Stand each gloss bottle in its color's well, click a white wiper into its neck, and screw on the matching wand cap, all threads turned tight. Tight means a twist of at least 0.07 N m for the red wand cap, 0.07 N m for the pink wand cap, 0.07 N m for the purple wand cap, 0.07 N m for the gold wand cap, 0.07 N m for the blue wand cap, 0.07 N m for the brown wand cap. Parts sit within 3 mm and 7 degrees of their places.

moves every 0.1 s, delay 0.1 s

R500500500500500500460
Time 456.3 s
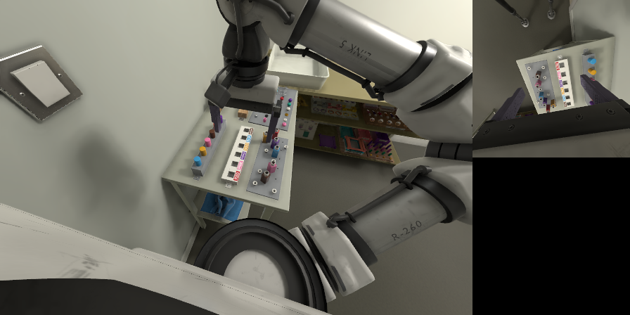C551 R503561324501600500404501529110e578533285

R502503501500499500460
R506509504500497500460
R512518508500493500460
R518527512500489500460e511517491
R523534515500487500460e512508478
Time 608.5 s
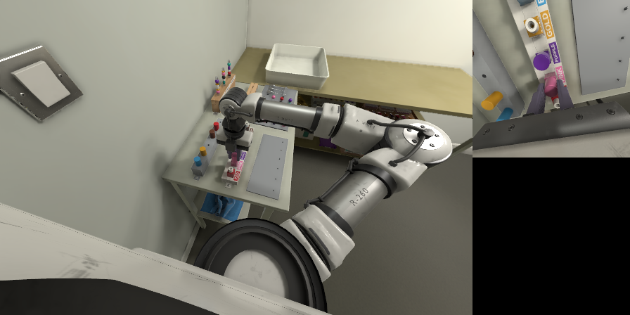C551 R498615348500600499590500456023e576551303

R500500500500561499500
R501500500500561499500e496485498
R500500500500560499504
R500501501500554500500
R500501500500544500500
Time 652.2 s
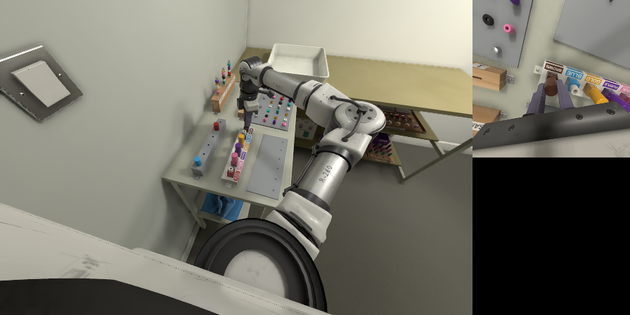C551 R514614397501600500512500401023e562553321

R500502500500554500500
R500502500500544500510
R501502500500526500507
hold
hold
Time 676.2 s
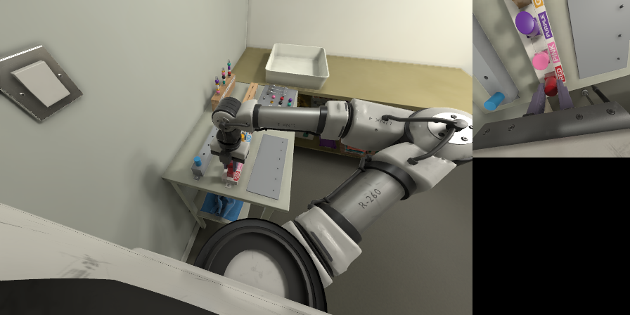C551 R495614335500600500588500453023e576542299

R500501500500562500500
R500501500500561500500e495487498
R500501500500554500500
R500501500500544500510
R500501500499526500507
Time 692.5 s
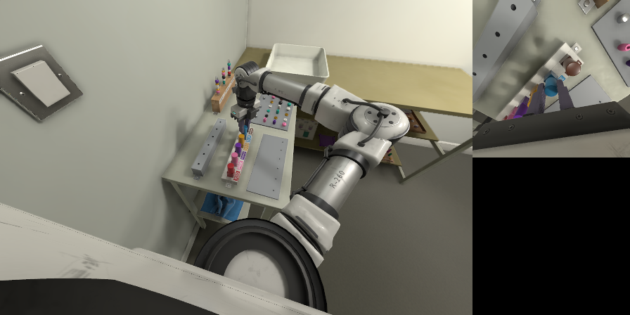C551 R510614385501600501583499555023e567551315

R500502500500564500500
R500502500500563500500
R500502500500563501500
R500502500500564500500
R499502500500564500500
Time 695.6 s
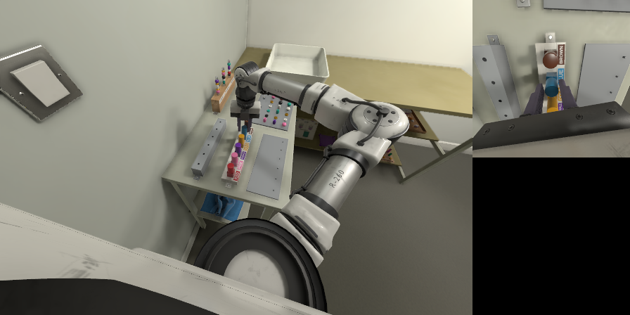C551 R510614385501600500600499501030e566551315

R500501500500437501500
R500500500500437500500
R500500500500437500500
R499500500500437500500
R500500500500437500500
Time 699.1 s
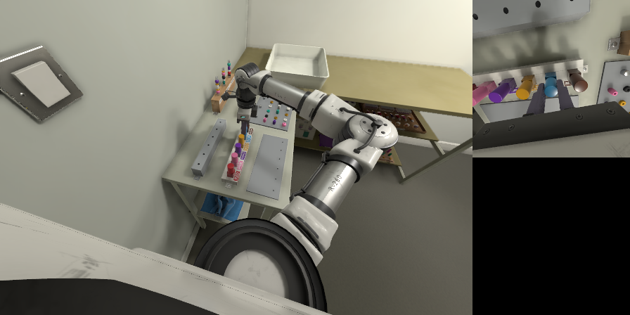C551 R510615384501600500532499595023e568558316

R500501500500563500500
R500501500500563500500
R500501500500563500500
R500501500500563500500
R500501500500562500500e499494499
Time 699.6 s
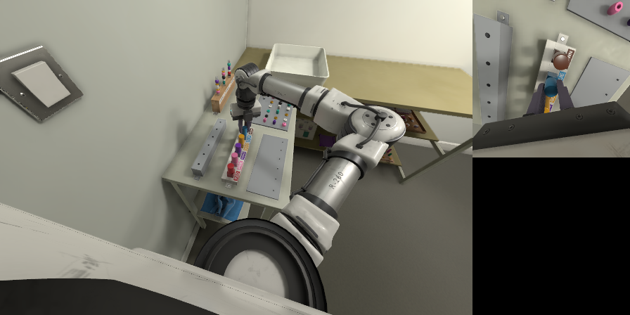C551 R510615384501600500599499512023e567553315

R500501501500562500500
R500501501500563500500
R500501500500563500500
R500501500501563500500
R500501500501563500500
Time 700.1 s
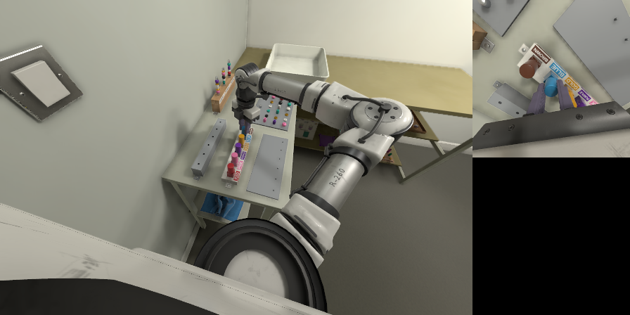C551 R510615384501600500555499417023e566548315

R500501501500563500500
R500501501500561500500
R500501501500554500500e496491500
R500501500500543500510
R500501500500525500507
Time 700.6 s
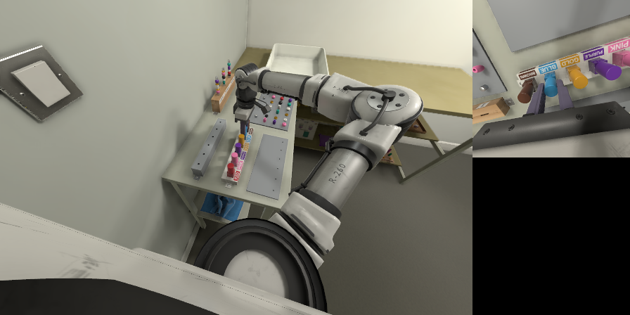C551 R510615384501600500456500410023e564541314

R500501500500510500500
hold
hold
hold
hold
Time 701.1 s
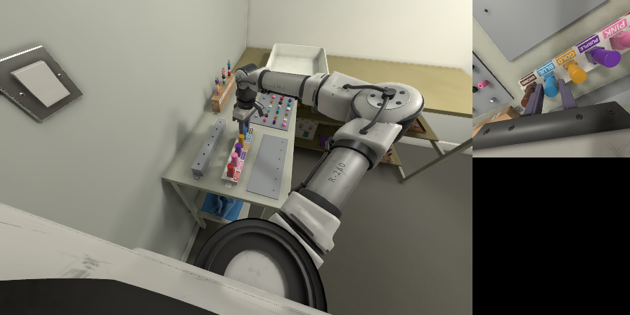C551 R510615384501600500443500418030e563540314

hold
R500500500500484500500
R500500500500468500500
R500500500500453500500
R500500500501445500500
R500500500501441500500
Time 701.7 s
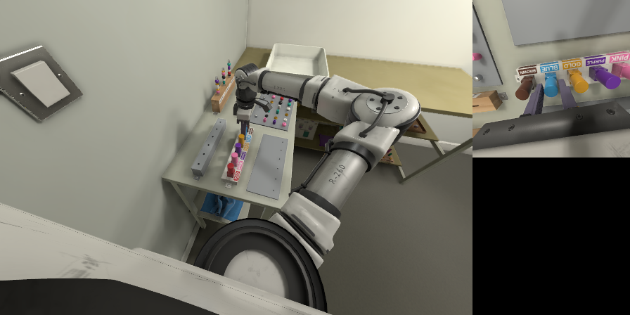C551 R510615384501600500489500401030e564543314

R501500500500440500500
R500500500500440500500
R500500500500440500500
R500500500501440500500
R500500500501440500500
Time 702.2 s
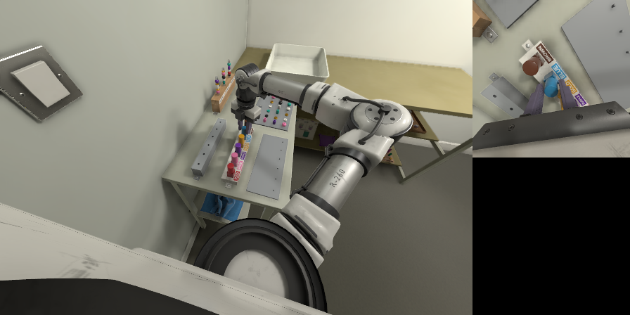C551 R510615384500600500582500442030e566549315

R500500500500439500500
R499500500500439500500
R500501500500440500500
R500500500501440500500
R500500500500440500500
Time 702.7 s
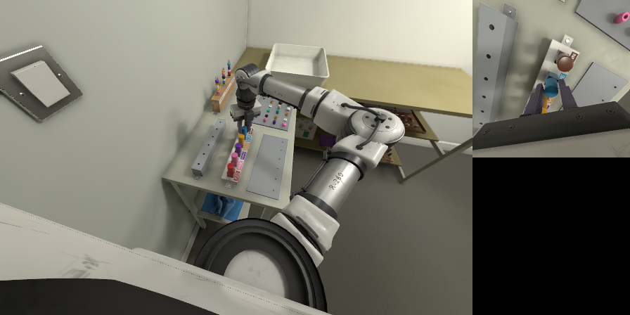C551 R510615384500600500590500544030e567554315

R500500500500440500500
R500500501500440500500
R500500500500441500500
R500500500500448500500
R500500500500458500487
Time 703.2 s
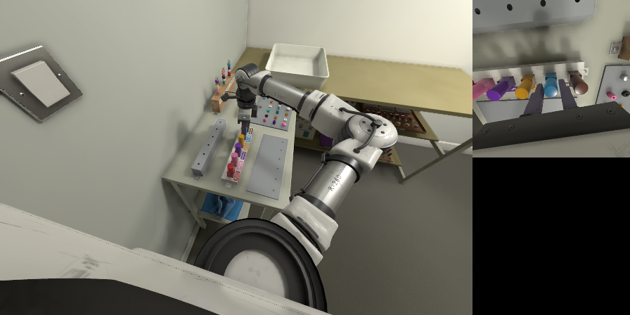C551 R510615384500600500506500600030e568558316

R500500500500475500500
hold
hold
hold
hold
R500500500500503500500
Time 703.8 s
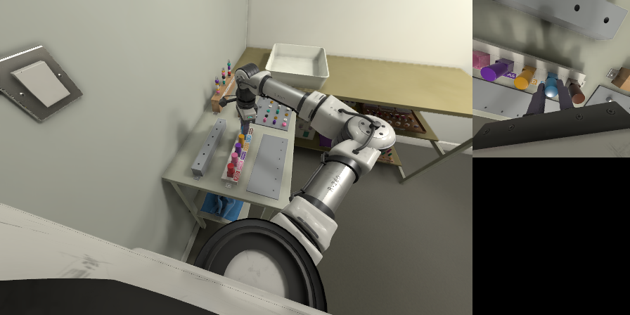C551 R510615384501600500476501597023e568559316

R500500500500516500500
R500500500500531500500
R500500500500545500500e500499500
R500500500500554500500
R500501500500559500500
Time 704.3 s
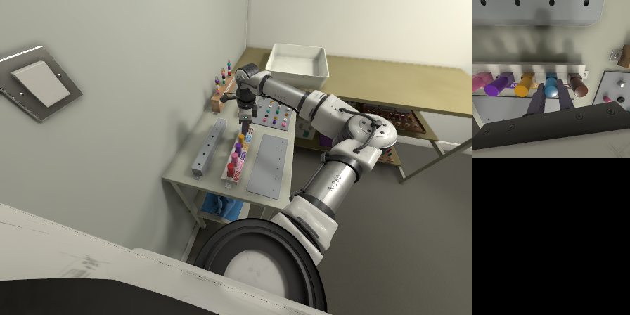C551 R510615384500600500515500599023e568558316

R500500500500561500500
R500500500500561500500
R500500500500560500500
R500500500500560500500
R500500500500560500500
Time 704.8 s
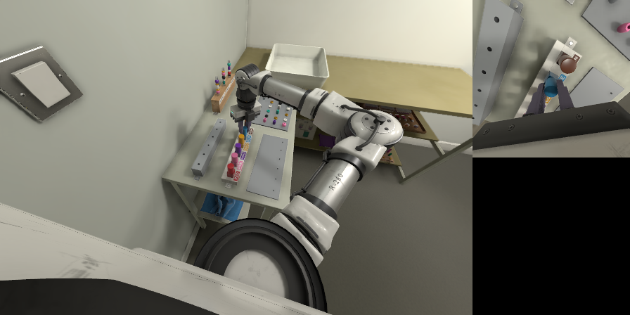C551 R510615384500600500594500535023e567554315

R500500500500560500500
R500500500500560500500
R500501500499560500500e497492500
R500500500499560500500
R500500500500561500500
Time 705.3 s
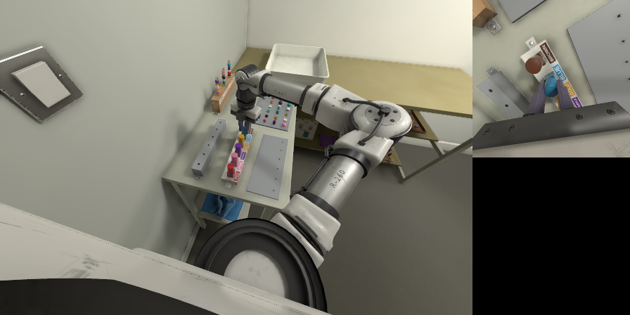C551 R510615384501600500576500435023e566549315

R500500500500561500500
R500500500500561500500e496490500
R500500500500560500500
R500500500500554500504
R500500500500544500500
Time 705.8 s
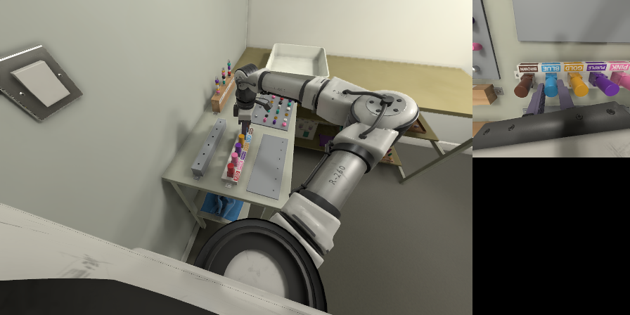C551 R510615384501600500482500402024e564543314

R501500500500527500500
hold
hold
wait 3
R501500500500501500510
R501500500500501500509
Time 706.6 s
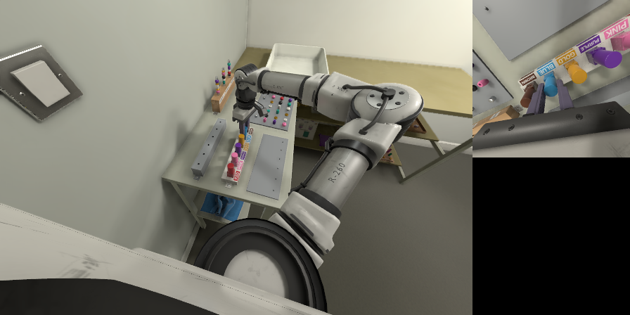C551 R510615384501600500444501417023e563541314

hold
hold
hold
hold
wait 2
R500491500
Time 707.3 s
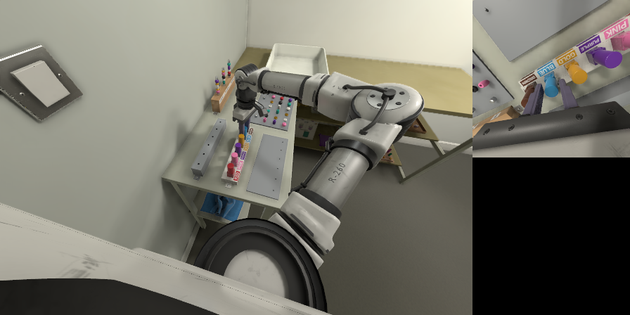C551 R510615384501600500443501418032e563541314

R500481500
R500468500
R499461500500500500538e498487495
R499457500e500495497
R500458499e500497498
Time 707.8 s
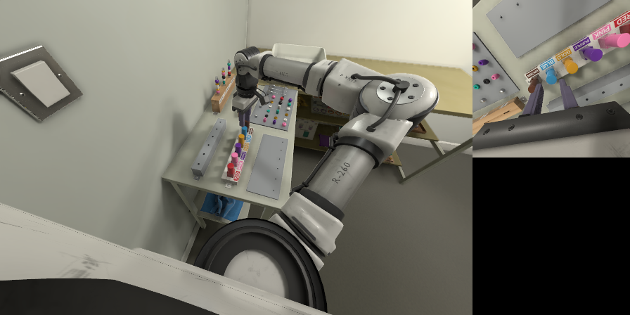C551 R510602385501600500443501418032e563536312

R501465500e498494498
R500474500
R499486500
hold
hold
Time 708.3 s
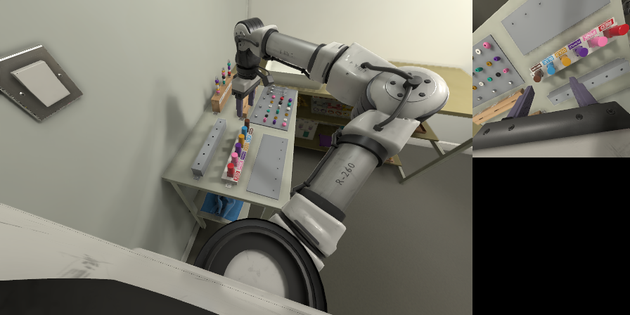C551 R510588384501600500443501418070e562533311

hold
hold
hold
hold
hold
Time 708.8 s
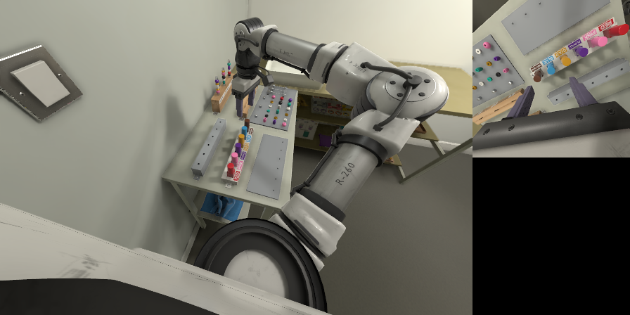C551 R510588385501600500443501418070e562533311

hold
hold
hold
hold
hold
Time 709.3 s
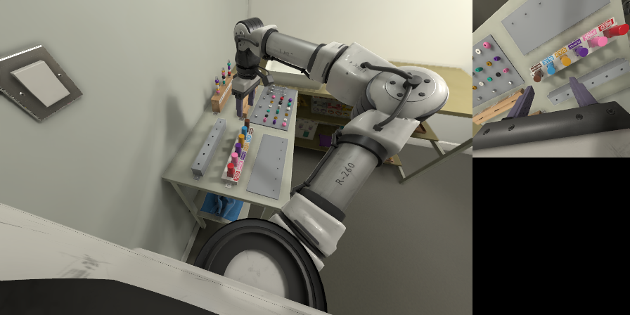C551 R510588385501600500443501418070e562533311

done
